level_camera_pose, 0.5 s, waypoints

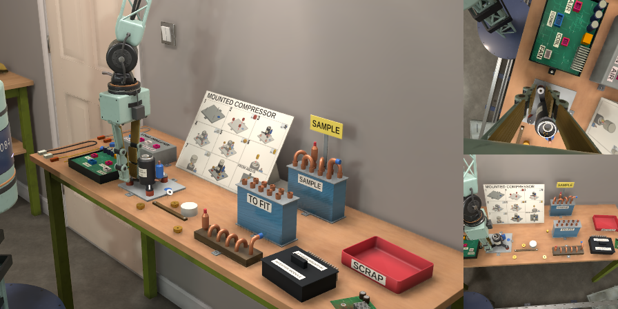R -297 705 1730, 0 100 0, 62 0 79, 26. Base. Camera 1458, 0 35 94, 100 0 0
R426676682500600500562500579026 B500500500

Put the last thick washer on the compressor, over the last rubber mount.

R426669682500600500562500579031
